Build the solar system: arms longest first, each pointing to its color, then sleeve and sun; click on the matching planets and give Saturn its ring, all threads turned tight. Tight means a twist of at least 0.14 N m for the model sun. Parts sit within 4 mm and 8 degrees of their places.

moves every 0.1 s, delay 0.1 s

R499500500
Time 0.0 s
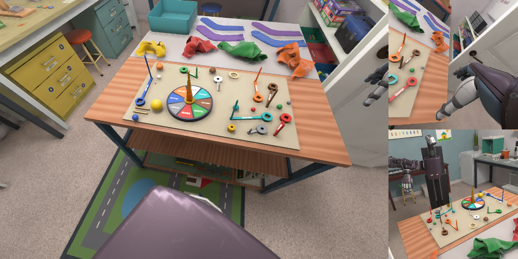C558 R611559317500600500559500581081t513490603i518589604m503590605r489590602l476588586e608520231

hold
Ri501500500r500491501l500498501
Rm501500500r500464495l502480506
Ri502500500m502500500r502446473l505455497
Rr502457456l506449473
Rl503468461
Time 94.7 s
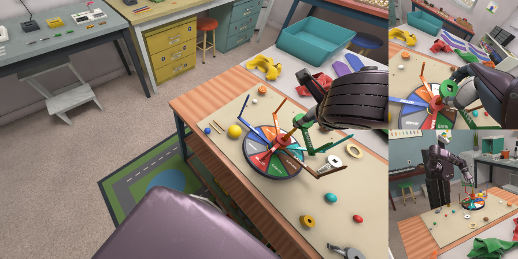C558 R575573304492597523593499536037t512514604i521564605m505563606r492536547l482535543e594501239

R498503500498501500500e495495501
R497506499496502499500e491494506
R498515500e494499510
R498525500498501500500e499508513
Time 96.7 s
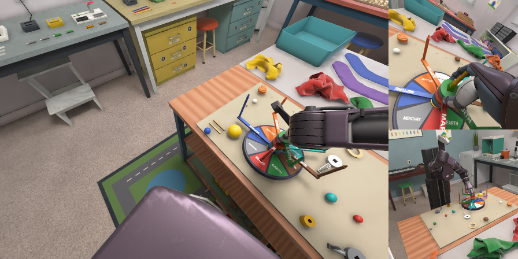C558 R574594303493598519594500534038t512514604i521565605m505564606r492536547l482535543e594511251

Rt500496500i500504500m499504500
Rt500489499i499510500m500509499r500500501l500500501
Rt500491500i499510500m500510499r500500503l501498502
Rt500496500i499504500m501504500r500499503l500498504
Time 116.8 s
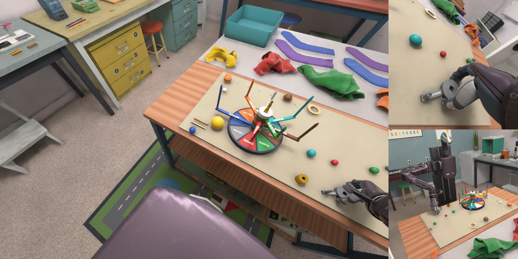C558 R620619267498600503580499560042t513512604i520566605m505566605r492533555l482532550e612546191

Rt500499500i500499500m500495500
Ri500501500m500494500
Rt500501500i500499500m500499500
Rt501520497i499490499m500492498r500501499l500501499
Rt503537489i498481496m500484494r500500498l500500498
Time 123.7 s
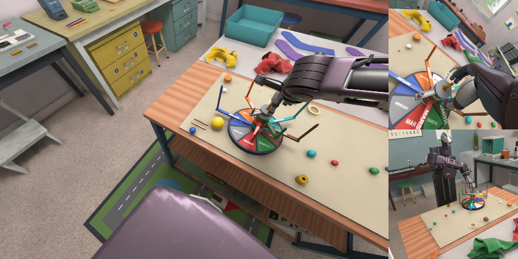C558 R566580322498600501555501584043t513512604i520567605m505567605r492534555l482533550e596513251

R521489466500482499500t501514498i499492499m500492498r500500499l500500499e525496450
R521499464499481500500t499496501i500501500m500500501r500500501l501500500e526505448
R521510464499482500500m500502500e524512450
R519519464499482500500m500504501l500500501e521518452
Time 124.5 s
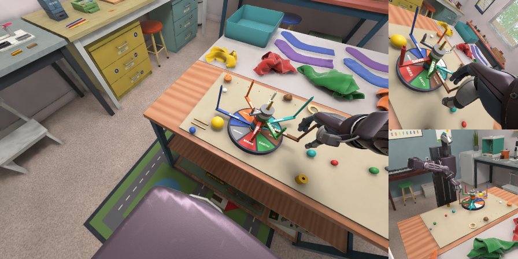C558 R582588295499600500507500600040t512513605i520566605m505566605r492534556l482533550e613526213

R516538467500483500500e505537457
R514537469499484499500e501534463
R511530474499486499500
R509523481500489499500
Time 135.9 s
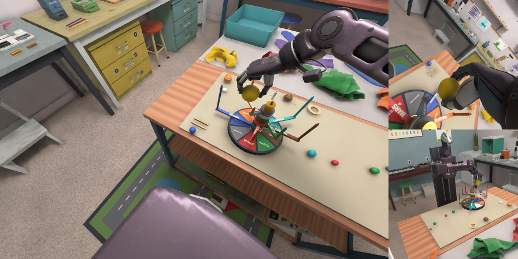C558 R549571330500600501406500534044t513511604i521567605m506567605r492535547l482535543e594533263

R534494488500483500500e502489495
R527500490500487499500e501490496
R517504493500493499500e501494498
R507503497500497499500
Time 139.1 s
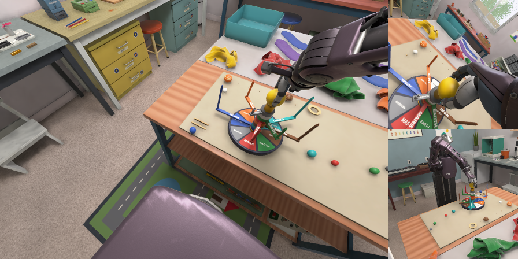C558 R563573326500600500561500579044t514511605i520567605m506567606r492535547l482535543e567491257

R498500500500558500500e505532530
R498500499500558500500
R499501498499559500500e462513528
R498501500499547500500t500511499i500496500m500496499e451502521
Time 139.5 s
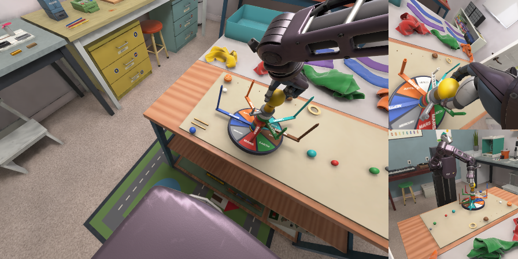C558 R563573326500600500599500511044t514510605i520567605m505566606r492535547l482535543e562500269

R498501501500525500500t499501500i500501500m500501500
R499501501501495501500t500498500i500502500m500502500e501497497
R500502500500467501500t501495500i500504500m500503500e533496485
R500502500500449501500t500491500i500509500m500509500r500500501l500500501e553499476
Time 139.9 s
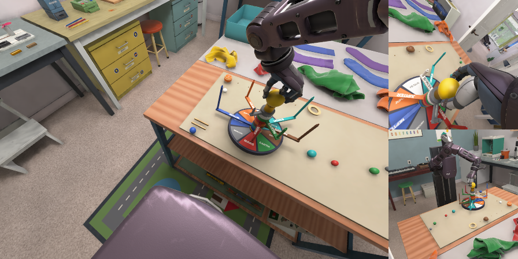C558 R563573326500600500599500489048t513508605i520569605m505569606r492535547l482535543e559500269

R500501500500442501500t500493500m500510500r500499504l500499503
R499500500500441501500t499497500i500504500m500506500r500499503e553503468
R498500499501441500500m500501500r500499505l501499504e556513468
R499501500501442500500r500499504l500500503
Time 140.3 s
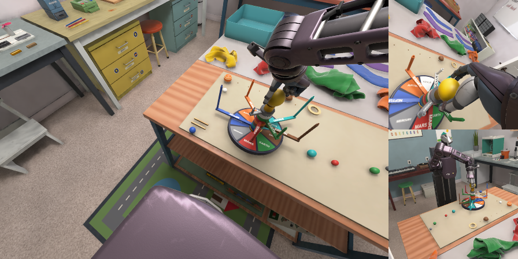C558 R563573326500600499578501563063t513501605i520577606m505578606r492534551l482534546e581502258

R500501500500442501500r500499504
R500501500500445501500r500500502l500500501
R499501500500448501500l501499502
R499501500501450500500
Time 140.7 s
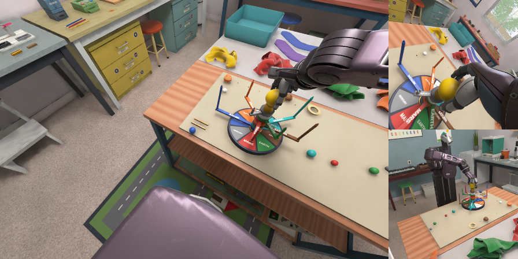C558 R563574326500600499510501599063t512502605i520577606m505577606r492534555l482534549e597512248

R499501501501452500500e522539494
R500501501500453500500e519551501
R500502500499451500500
R499502500500446500500t500498500
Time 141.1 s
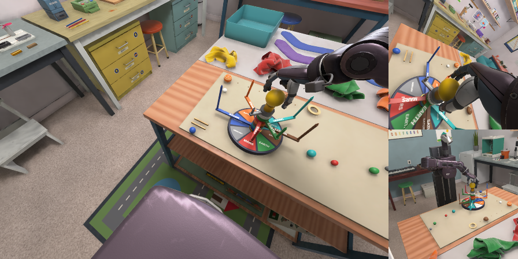C558 R563573326500600499447501585062t512502605i520577606m505577606r492534555l482533550e604529248

R498501500500442500500t500502500i500496500m500496500e486523529
R498501500500440500500e475504535
R497500500501454501500t500502499m500495499e476494529
R498499500501477500500t500502499i500496499m500495499
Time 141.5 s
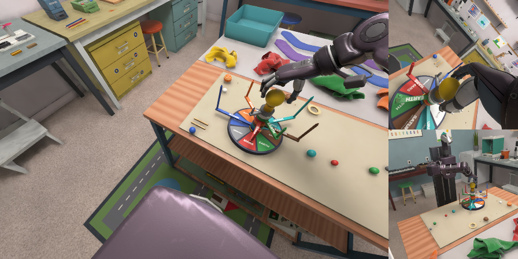C558 R563574326500600499403500522058t513503605i520573606m505574606r492534555l482533550e596534260

R499500499500508499500t500503500i500496500m500495500
R500501499500536498500t500505500i500495500m500495500
R500501499500553499500t500505500i500495500m500495500
R499500499501558500500t500504500i500499500m500499500e514466465
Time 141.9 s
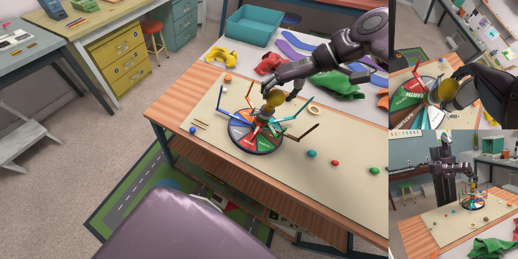C558 R563573326501600499409501541049t513507605i520569605m505569605r492534555l482533550e601531253

R499500500501556500500t500505500i499500500
R499500500501552500500t500501500i500499500
R499500500501548500500t500508500i500495500m500495499r500500499l500500499
R498500500500546500500t501514498i500491499m500491498r500500497l500500498e467446501
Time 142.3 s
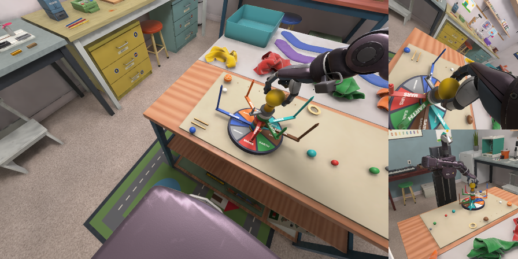C558 R563573326500600499462501592048t513509605i520569605m505569606r492534555l482533550e598512247

R498500499500545500500t501519497i499490499m500490498e469461507
R499501499500548500500l501500498
R499501500501554500500t501518497i499490499m500489498r500500498l501500498e471484519
R499500500501557500500i499489499r500500498e476499526
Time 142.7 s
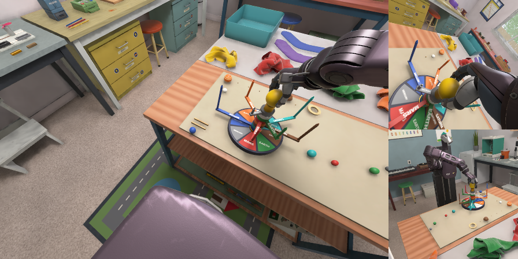C558 R563574326500600499525501597045t513511604i520568605m506568605r492534552l483533548e585500252

R499500501500559500500r500500498l500500498
R499500500500559500500
R498500500500559499500t501520497i498491499m499491498r500500498l500500498e456498531
R498500500500558500500e454500529
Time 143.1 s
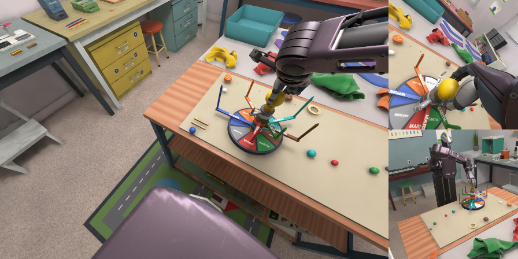C558 R563574326500600500587500549044t512509604i521566606m506567605r492534550l483533546e573501264

R499501499499559500500e442498527
R498500499500546500500r499501498l500501499e446497519
R498499500501524499500
R499500500501507500500
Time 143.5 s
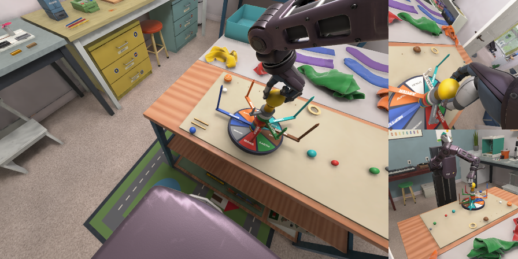C558 R563573326500600499598500480044t512510604i520567606m505567606r492534548l482533544e554501271

hold
hold
Rt501510499i500495499m500495499
R499501499500496500500t500499500i500499500m500499500
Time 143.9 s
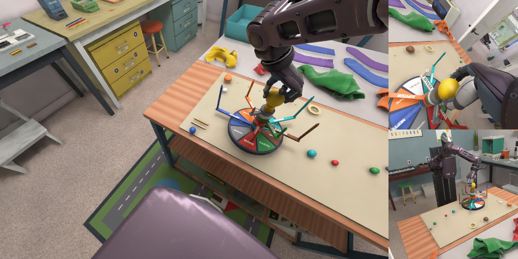C558 R563573326500600500598500478045t512510604i520567606m505567606r491534548l482534544e554501272

R499502499499477500500t500498500i500502500m500502500e521495490
R499502499499456500500t500496500i500504500m500504500e547498481
R499501499500444501500t500492500i500509500m500509500r500500502l500500501e556499473
R499500500501442501500t500493500i500509500m500508500r500498502l500499503
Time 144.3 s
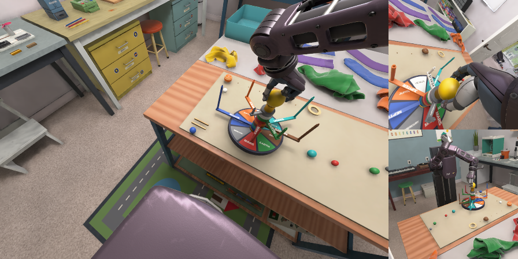C558 R563574326500600499596500527054t512505605i520572606m505572606r491534548l482534544e568500266

R498500499501442501500t500496500i500505500m500505500r500499505l500499502e553508468
R498500499500441500500r500500503l500499504e559522468
R500501500500442500500t501501500i500499500r500500502
R501502500500442500500r500500502l501500503
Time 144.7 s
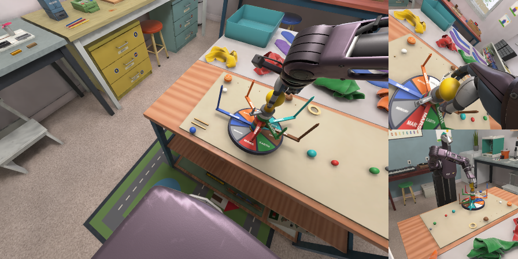C558 R562574326500600499546501589063t512501605i520577606m505577606r492533552l482532548e589507254

R500501500500446501500
R499501500500450501500r500500502
R499501501500452501500l500500501
R499501501501452501500r500500501e520546498
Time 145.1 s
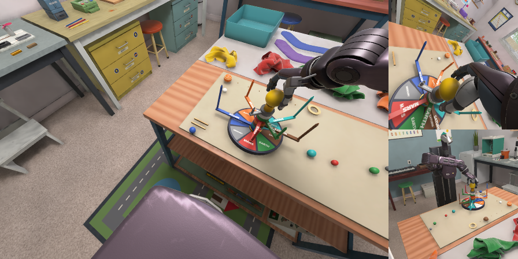C558 R563574326500600499476501597062t513502605i520577606m505577606r492533554l482533550e600517247

R500501501501451500500r500501501e514552507
R500502499500446500500
R499502500500443500500t500505500i500496500m501495500e490529526
R497502500500441500500e479510533
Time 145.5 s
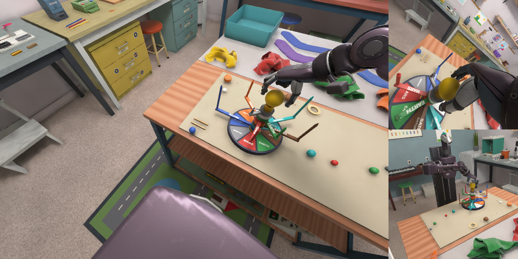C558 R563574326500600499418501557060t513503605i520576606m505576606r492534555l482533550e602535252

R497501500501447500500t500505500e474495534
R498499500501468500500t500504500i500496500m500495500
R499499500500495500500t500504500m500495500
R500501499500525499500t500504500i500496500m500494500
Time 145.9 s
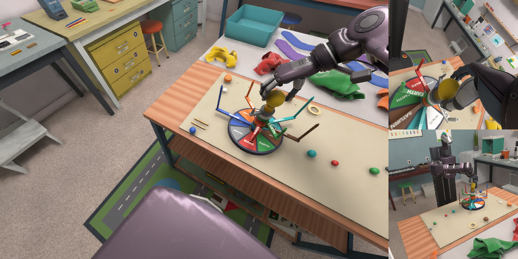C558 R563574326499600500401499514049t513508605i520571606m506570606r492534555l482533550e596535260

R500501499500547499500t500499500i500496500m500497500
R500501499500557499500i500496500m500499499e518471463
R499500499500557500500t500504500i500499500m500497499
R499500499501552500500t500512499i499496499m499493498r500500498l500500498
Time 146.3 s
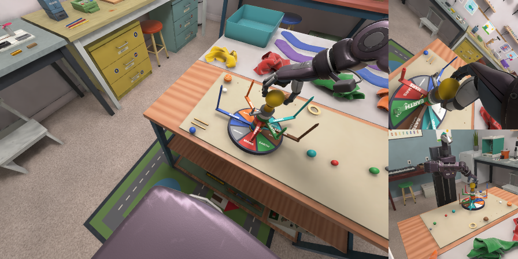C558 R563574326501600499433501574048t513508605i520569606m506570606r492534555l482533550e602525249

R499500499501548500500t501518498i499492499m499490498l501500498e484449489
R499500499501546500500t501518497i499491499m499489498r500500498
R498500499500545500500t501518497i499490499m500488498r500500498l501501498e474461504
R498500500500546500500r500500498e480479509
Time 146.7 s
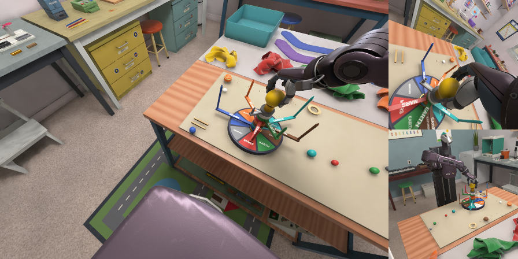C558 R563574326500600499492501600045t513512604i520569605m505569605r492534553l483533548e594507247

R499500500500550500500i499489499r500500498l500500498
R499500500501555500500r500500498l500500498
R498500500501558499500e468493529
R498500500500559499500t499518497i499490499r500500498l500500498e463495531
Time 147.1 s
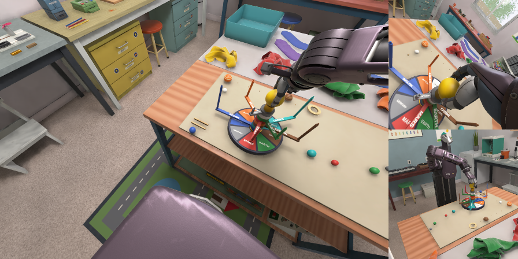C558 R563574326500600500561500579045t513511605i520568605m505568606r492534550l482533546e584502256

R499500500500559500500e455493531
R499500500500559500500i499491499r500501498l500501498
R499501499500558499500e449498527
R499501498500555499500t501514498i500494499m500492498e439495523
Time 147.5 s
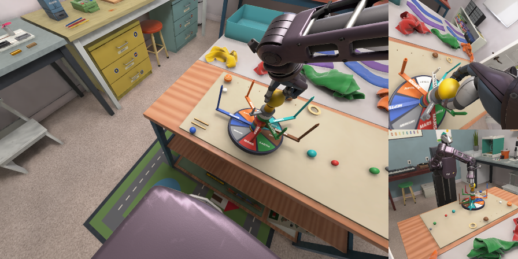C558 R563574326500600499600500509045t512510604i520567605m505567606r492535548l482534543e566502268

R498500499500535499500t500505500i500498500m500498500r500499500l500499501e454495514
R498501499500510500500t500499500i500501500m500501500r500499501l500499501
R500502499500480501500t500496500i499503500m500503500e519496490
R500502499500456501500t500495500i500504500m500504500e547498480
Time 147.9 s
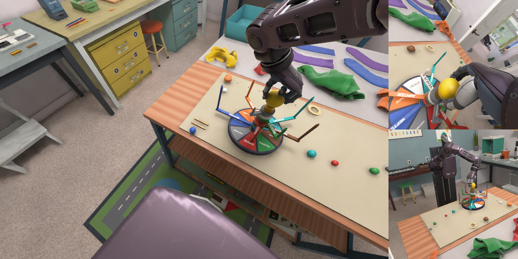C558 R563574326500600499599500488049t512508605i520570605m505570606r492534549l482533544e557500271

R499501499500444501500t500492500i500509500m500508500r500500503l500500503e557499473
R499500500501442500500t500494500i500506500m500506499
R498500500501441500500t501497500i500503500m500503499r500499503l501499503e554509468
R498500499500442500500r500500502l501499502e559523467
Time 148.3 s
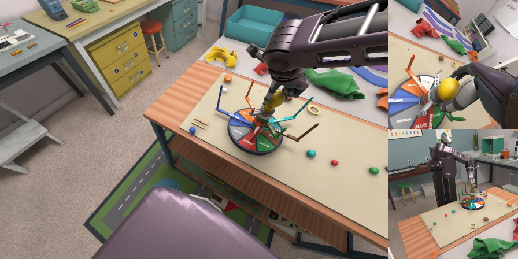C558 R563574326500600499578500563063t512502605i520577605m505577605r492533552l482533547e578502260

R500501499500442501500r500500502l501499502
R501501500500443501500
R499501500500445501500r500500502l500500501e531519475
R499501500501449501500
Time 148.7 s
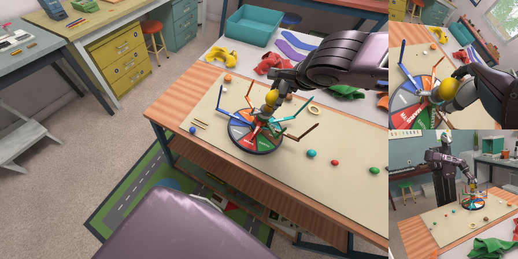C558 R562574326500600499510501600062t513502605i520577605m505577605r492533554l483532549e596512249

R499501501501451501500
R500501501500452500500l500501501e520548499
R499501501500450500500
R500502500500447500500
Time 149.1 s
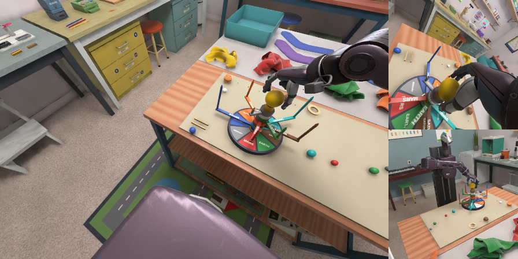C558 R563574326500600499446501584062t513502605i520577605m505577605r492533555l482533550e604528248

R499501500500443500500t500505500i500496500m500495500
R498501500500441500500e480517534
R497501500500447500500i500496500m500495500e474500535
R498500500501468500500t500504500i500496500m500495500
